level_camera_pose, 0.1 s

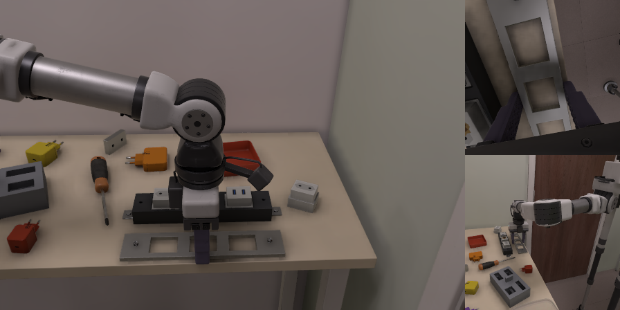R -38 462 491, 0 100 1, 5 1 -100, 52. Base. Camera 474, 1 53 85, 100 -2 0
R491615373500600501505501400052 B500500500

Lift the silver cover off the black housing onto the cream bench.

R490615373500600501505501400068
